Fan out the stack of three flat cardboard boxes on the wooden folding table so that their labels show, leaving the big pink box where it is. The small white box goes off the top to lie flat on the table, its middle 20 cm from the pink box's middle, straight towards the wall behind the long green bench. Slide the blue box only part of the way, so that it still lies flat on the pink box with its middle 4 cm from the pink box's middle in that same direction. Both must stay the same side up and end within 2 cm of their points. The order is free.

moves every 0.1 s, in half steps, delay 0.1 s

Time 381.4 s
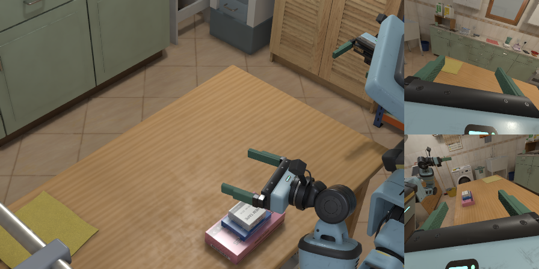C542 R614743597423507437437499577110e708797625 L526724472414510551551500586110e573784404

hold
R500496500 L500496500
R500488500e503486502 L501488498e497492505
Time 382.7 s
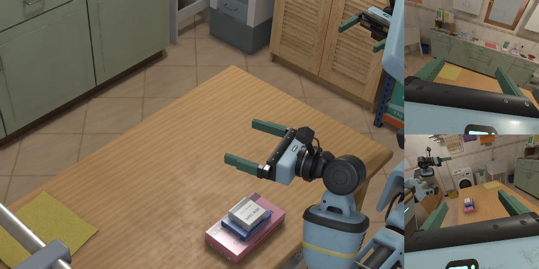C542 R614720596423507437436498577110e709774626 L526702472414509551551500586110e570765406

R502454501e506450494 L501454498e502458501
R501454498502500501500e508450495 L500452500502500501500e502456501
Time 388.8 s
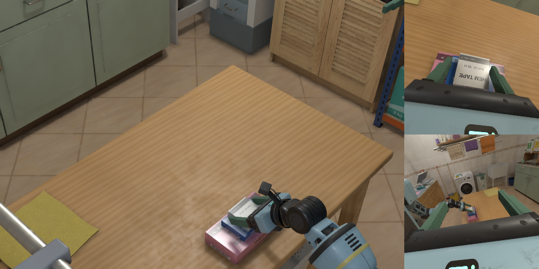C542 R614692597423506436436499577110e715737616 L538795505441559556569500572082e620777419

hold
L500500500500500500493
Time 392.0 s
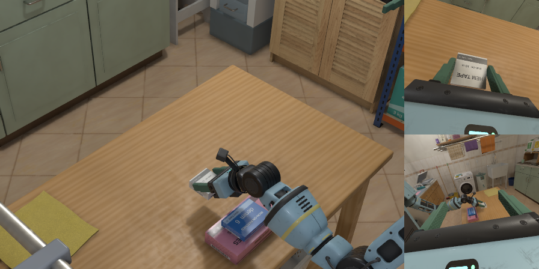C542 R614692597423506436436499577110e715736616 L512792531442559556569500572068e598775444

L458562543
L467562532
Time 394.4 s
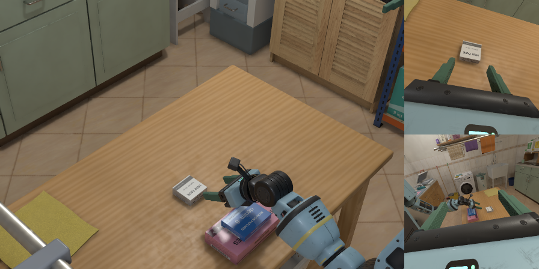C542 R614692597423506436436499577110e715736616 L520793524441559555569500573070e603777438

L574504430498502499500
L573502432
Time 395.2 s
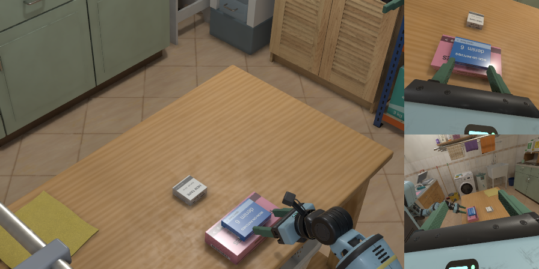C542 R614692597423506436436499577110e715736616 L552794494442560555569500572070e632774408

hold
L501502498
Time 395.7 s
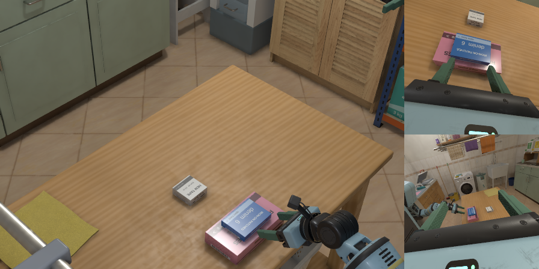C542 R614692597423506436436499577110e715736616 L554794493442560555569500572070e635773405

L496514502
L492526505
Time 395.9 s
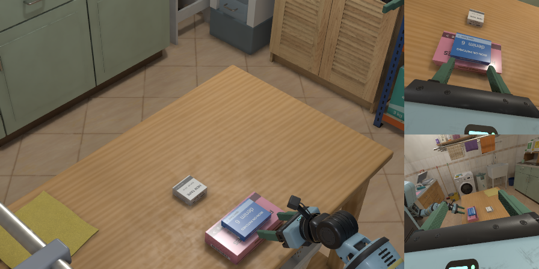C542 R614692597423506436436499577110e715736616 L553794493442560555569500572070e635773405

L490534508
L487532513
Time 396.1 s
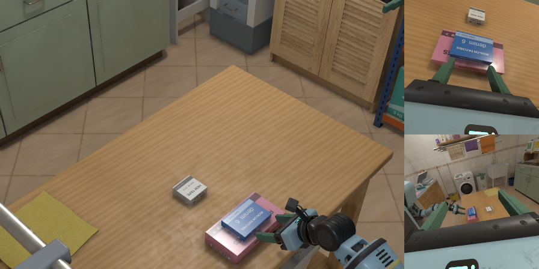C542 R614692597423506436436499577110e715736616 L552798493442561555569500572070e635773406

L484524516
L481512516
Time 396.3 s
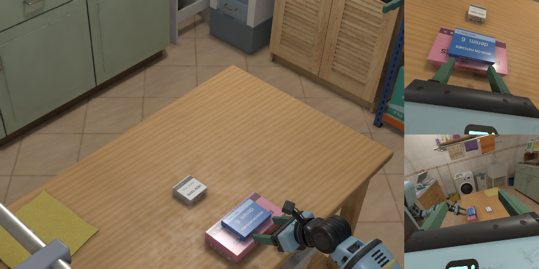C542 R614692597423506436436499577110e715736616 L551801495442560555569500572070e635774408

L479504520
L478500522
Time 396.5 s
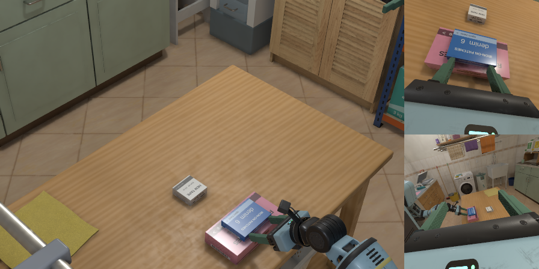C542 R614692597423506436436499577110e715736616 L549802497442560555569500572070e633775410

L478500522
L479500520e472504516
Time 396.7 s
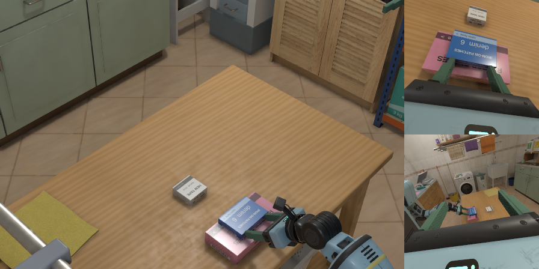C542 R614692597423506436436499577110e715736616 L547802499442560555569500572070e630776413

L479500520
L482500515
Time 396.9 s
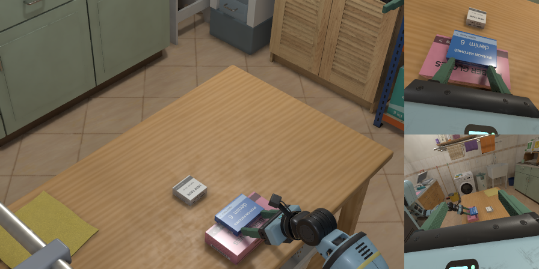C542 R614692597423506436436499577110e715737616 L544802501442560555569500572070e627777414

L488500512
L494502506
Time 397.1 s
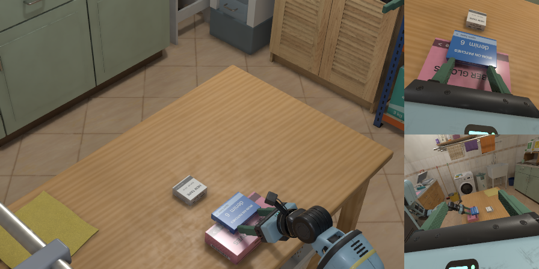C542 R614692597423506436436499577110e715737617 L542802503442560555569500572070e625777416

hold
hold
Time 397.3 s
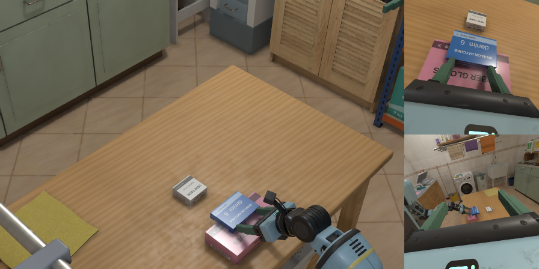C542 R614692597423506436436499577110e715737617 L542802504442560555569500572070e624778417

hold
L506496494501500498503
L513488489501500498513
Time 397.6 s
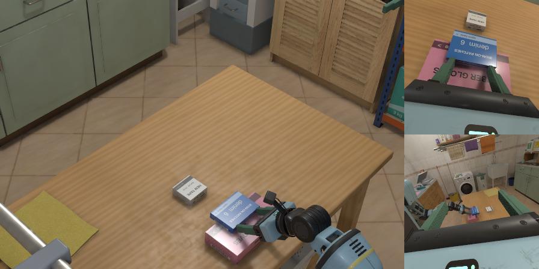C542 R614692597423506436436499577110e715737616 L542802504442560555569500572070e624778417

L520470482500500500500
L524452475500500500514
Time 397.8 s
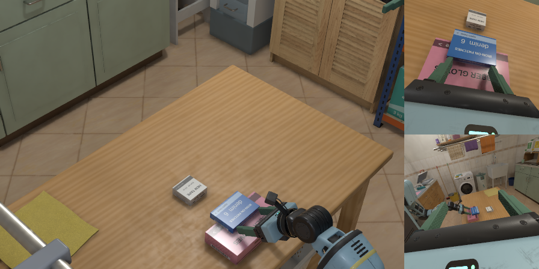C542 R614692597423506436436499577110e715737617 L542802503443561555569500572078e625777415

L530436469
L534428467500500500510
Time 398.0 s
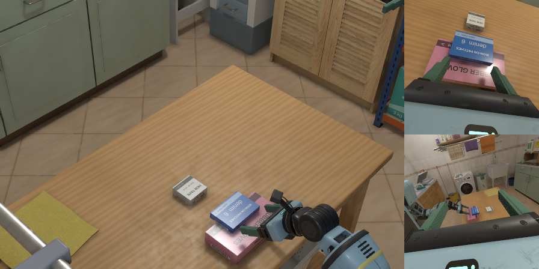C542 R614692597423506436436499577110e715737617 L546796500443561555569500572097e627776412

L535432469
L530444474500500500503
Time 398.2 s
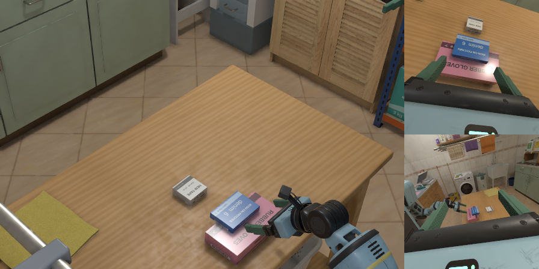C542 R614692597423506436436499577110e715737617 L549788496443561555569500572107e628774409

L520462482
L511476490
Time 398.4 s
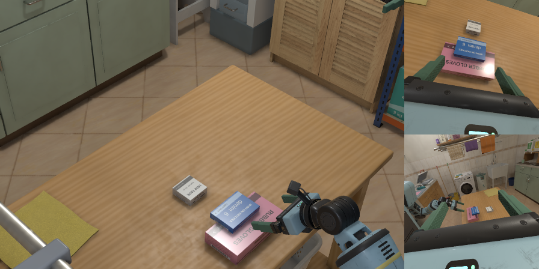C542 R614692597423506436436499577110e715737617 L553782493443560555569500572110e630772406

L503488495
hold
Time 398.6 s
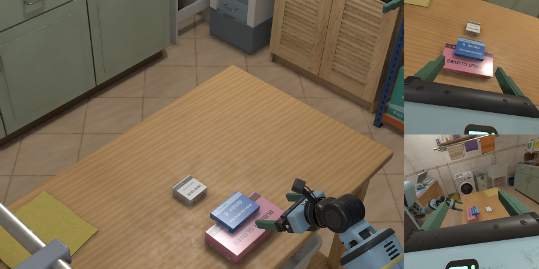C542 R614692597423506436436499577110e715737617 L554779492443560555569500572110e630772404

hold
hold
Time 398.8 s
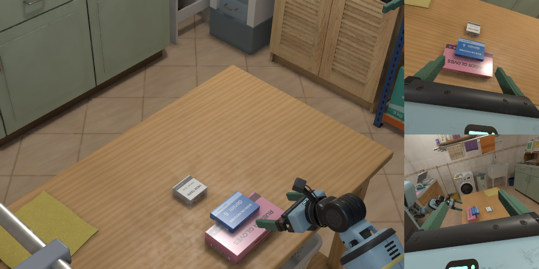C542 R614692597423506436436499577110e715737617 L554778492443560555569500572110e630771404

hold
hold
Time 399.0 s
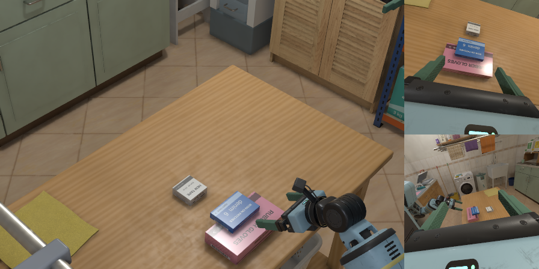C542 R614692597423506436436499577110e715737617 L554778492443560555569500572110e630771404

hold
hold
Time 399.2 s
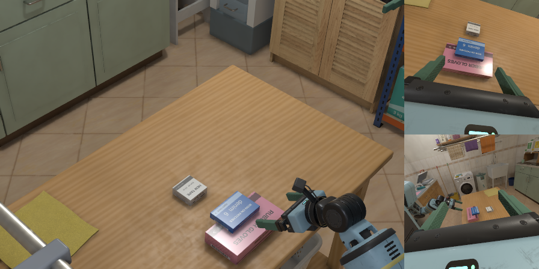C542 R614692597423506436436499577110e715737617 L554778492443560555569500572110e630771404

hold
hold
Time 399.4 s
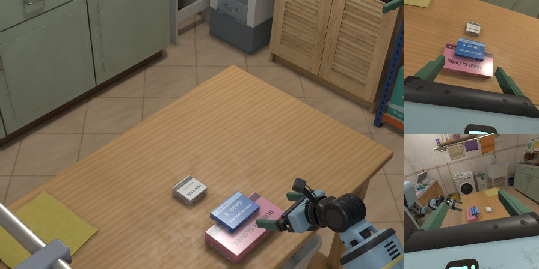C542 R614692597423506436436499577110e715737617 L554778492443560555569500572110e630771404

done
